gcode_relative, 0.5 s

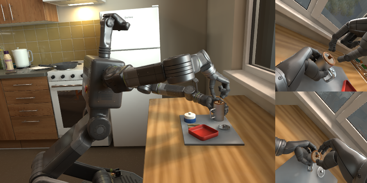R 546 -333 139, 0 0 -100, 97 -23 0, 24, tips 15 27 124, 24 67 125, 6 66 125, -10 40 66, -22 39 59. L 553 -335 61, -36 -88 -30, -93 38 -1, 44, tips 16 -16 124, 21 -74 125, 5 -75 125, -12 -75 121, -28 -70 110. Base. Camera -184 -1141 474, 34 90 -27, 93 -37 -7

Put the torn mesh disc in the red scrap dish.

T1 G91 G1 X2.4 Y-0.8 Z-18.7 A0.3 B-0.4 C-0.9 S24.3
T2 G91 G1 X0.0 Y0.0 Z0.0 A0.0 B0.0 C0.0 S29.2
